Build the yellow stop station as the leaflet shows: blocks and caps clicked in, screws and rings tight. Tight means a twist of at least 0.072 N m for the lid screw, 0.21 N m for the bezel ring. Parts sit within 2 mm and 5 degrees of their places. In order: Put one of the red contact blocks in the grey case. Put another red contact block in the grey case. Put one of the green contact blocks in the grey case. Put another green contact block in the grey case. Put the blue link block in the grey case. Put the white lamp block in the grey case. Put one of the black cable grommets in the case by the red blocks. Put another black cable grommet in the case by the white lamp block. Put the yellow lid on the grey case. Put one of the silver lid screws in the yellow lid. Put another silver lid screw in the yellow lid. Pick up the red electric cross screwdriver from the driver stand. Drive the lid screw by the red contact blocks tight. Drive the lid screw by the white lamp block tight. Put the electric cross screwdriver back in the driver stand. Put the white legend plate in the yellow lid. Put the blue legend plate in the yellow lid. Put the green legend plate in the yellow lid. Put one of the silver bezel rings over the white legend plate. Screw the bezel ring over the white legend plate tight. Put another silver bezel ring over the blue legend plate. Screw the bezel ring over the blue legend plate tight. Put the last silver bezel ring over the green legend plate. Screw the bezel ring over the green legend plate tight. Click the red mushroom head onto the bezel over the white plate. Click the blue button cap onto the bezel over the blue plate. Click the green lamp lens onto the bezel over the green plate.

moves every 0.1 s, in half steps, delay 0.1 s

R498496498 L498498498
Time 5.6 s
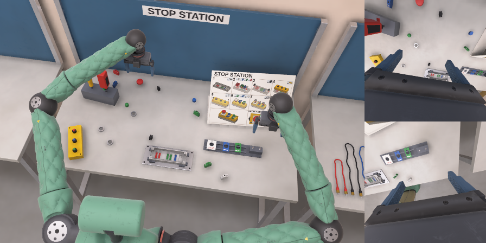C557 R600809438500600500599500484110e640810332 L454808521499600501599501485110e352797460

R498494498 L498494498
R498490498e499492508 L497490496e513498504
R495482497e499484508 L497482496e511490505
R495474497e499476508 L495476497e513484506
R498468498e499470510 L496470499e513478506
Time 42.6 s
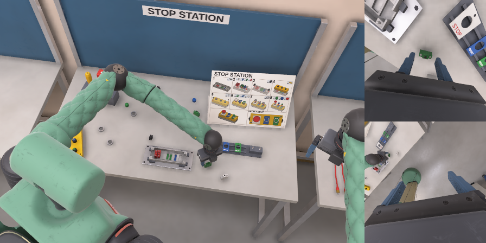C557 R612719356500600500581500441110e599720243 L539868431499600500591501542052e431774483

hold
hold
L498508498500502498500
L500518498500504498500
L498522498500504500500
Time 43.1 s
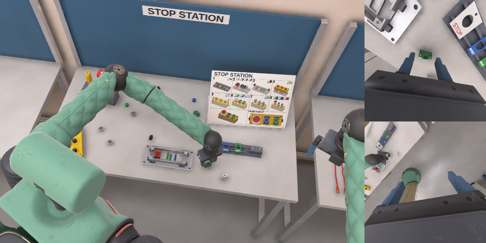C557 R612719356500600500581500441110e599720243 L539871430500600500592500540052e431775483

L498518500
L496514501
L496506499500500500473
hold
hold
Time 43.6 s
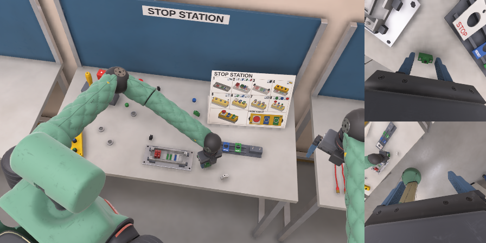C557 R612719356500600500581500441110e599720243 L539874430499600500592501540035e431777482

hold
L498496500
L498486500
L496474501500498500500
L480462503500486500500
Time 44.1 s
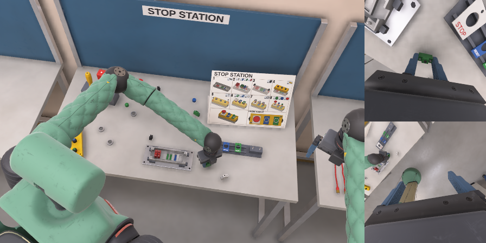C557 R612719356500600500581500441110e599720243 L539872430499600500592501540035e431776483

L461456508500474500500
L435458513500462500500
L414464518500452500500
L406472520500448500500
L402474520500446500500
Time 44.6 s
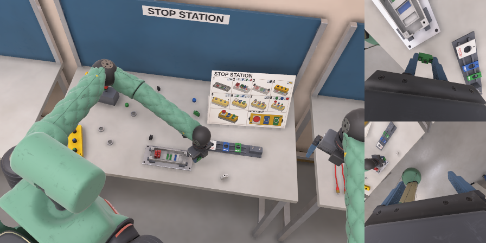C557 R612719356500600500581500441110e599720243 L522862434500600500571500571035e413772490

L400478518500448500500e416494522
L404480520500450502500
L402482522500448502500
L404490522500450500500
L424506517500458500500
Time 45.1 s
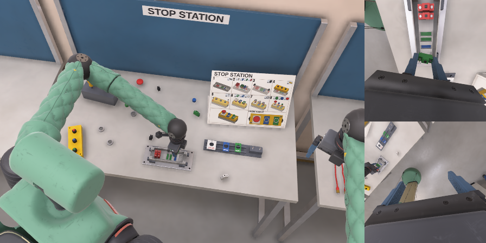C557 R612719356500600500581500441110e599720243 L495858440500600500529500596035e386771495

L447520512498466500500
L474532504498482500500
L492538501
L500530500502500500500
L498520498e512506498
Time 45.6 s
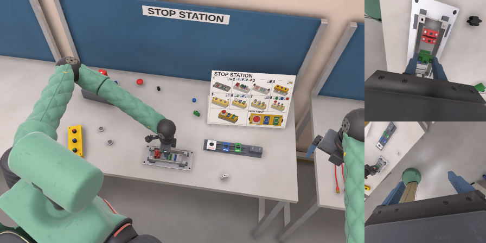C557 R613719356500600500581500441110e599720243 L489866441500600499513501599035e379776494

L496512499
L496506499
L498504498
hold
hold
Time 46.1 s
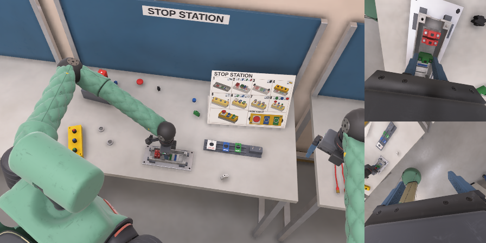C557 R612719356500600500581500441110e599720243 L489868441500600500513500599035e380777494

hold
L498502500
L498508500
L498506500
L498502500
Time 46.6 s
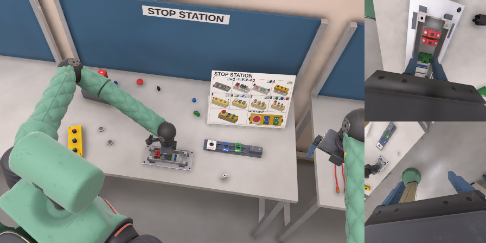C557 R612719356500600500581500441110e599720243 L489870441500600500513500599035e380778494

hold
L494500501
L494500499
L495500497
L499500496
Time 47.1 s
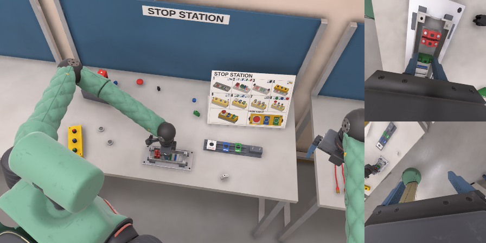C557 R612719356500600500581500441110e599720243 L489871441500600500513500599035e380778494

L502498498
L500500500
L498502500
L498506500
L498512500
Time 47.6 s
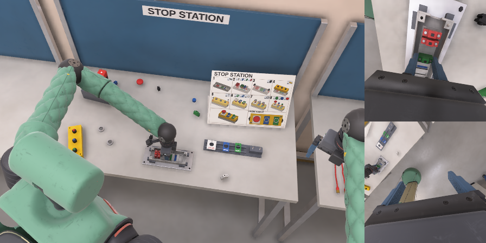C557 R612719356500600500581500441110e599720243 L489871441500600500514501599035e380778493

hold
L498512500
hold
hold
L498508502
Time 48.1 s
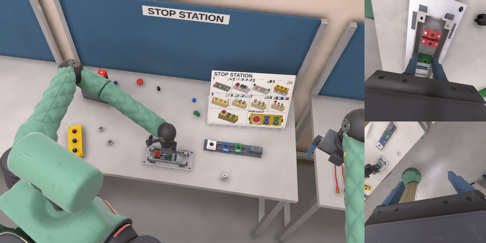C557 R612719356500600500581500441110e599720244 L489871441499600500514501599035e380779493

L498504502500500500514
L498504502500500500504
hold
L498502500
hold
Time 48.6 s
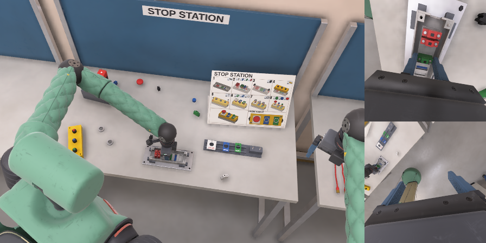C557 R613719356500600500581500441110e599720243 L489872441499600499514501599039e380779493

hold
L496494499
L496486501
L498476500
L498468500
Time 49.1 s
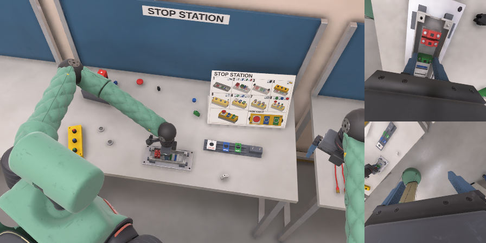C557 R612719356500600500581500441110e599720243 L489869441499600499513501599039e380778494

L499462504500502500500
L507458519500518500500
L519458536500538500513
L535468560500556500500e527460506
L545482574500568500500e535462505
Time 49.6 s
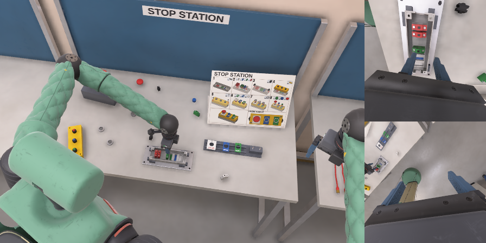C557 R612719356500600500581500441110e599720243 L494860449499600500539501592052e381769495

L548490584500574500500
L546496582500574500500
L546496582500574498500
L546494584500576498500
L547492586502574498500
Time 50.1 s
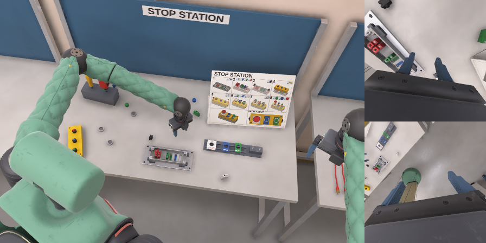C557 R612719356500600500581500441110e599720243 L507859473499600499589501546052e389764496

L547492588502576500500
L544496585502574500500e551498493
L545498587500576500500e553500490
L544502585500574500500e561504489
L544506581502572498500e563516487
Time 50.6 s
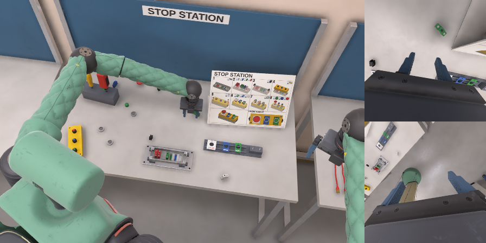C557 R612719356500600500581500441110e599720243 L520859497499600500597501476052e400761494

L536518566502562498500
L525526547502548498500
L512532525502528500500
L503526506
L498516500
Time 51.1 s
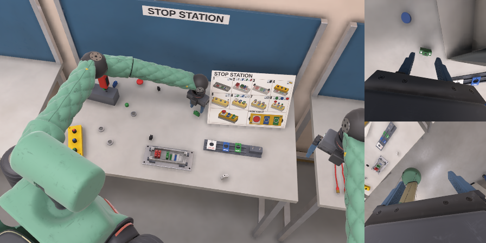C557 R612719356500600500581500441110e599720243 L527866508499600501582501443052e408766492

L496508499
L496502499
hold
hold
hold
L495508495
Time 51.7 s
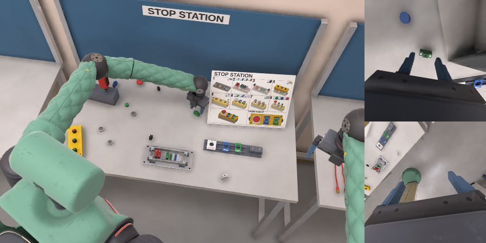C557 R612719356500600500581500441110e599720243 L526867508500600501582501443052e408767492

L493520491500502500500
L493526493
L496524499
L498516500
L498508500500500498473
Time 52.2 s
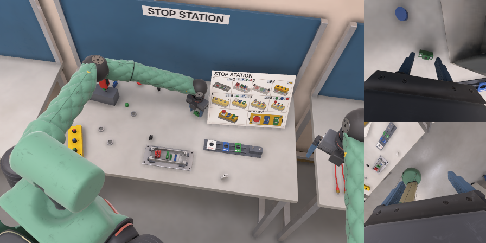C557 R612719356500600500581500441110e599720243 L526874507499600501582501442052e409771491

hold
hold
L498496498
L498494498
L498486500
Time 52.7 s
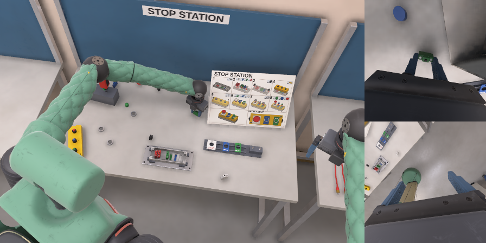C557 R612719356500600500581500441110e599720243 L526874507500600501582500442035e408771491

L495476497500498500500
L485462478500478500500
L474452457500456500500
L464458434500438500500
L457468415498424500500e481486507
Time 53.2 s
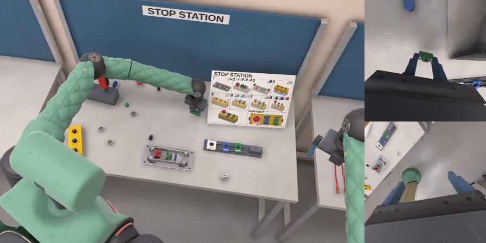C557 R612719356500600500581500441110e599720243 L523866501500600501593500462035e402766494

L452478406498418500500
L452482404498418500500
L452486402498416500500
L452484404498416500500
L450484404498416500500
